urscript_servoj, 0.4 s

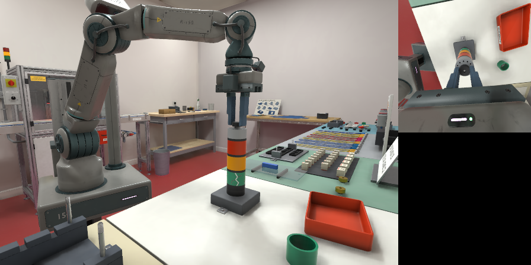R joints -15 29 32 72 -15 83 -54, 509 320 228, -1 -1 -100, 98 18 -1, 24. Torso joints 452. Camera 903 -82 286, -81 57 -16, 58 81 -1
servoj([-0.2658, 0.5056, 0.5635, 1.2640, -0.2659, 1.4545, -0.9495])
rq_move(200)
set_torso([0.452])

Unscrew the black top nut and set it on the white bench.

servoj([-0.1638, 0.5436, 0.7445, 1.2591, -0.3583, 1.4753, -1.7864])
rq_move(255)
